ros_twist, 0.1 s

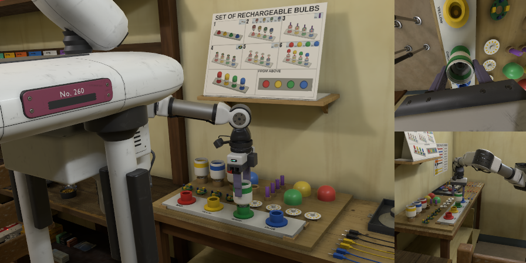R 661 -59 918, 0 0 -100, 99 13 0, 57. Base. Camera -325 -634 1378, 78 58 -23, 58 -81 -6

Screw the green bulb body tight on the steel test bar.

twist: {linear: {x: 0.000, y: 0.000, z: 0.000}, angular: {x: 0.00, y: 0.00, z: 0.00}}
gripper: {position: 0.052}
cmd_vel: {linear: {x: 0.000, y: 0.000}, angular: {z: 0.00}}
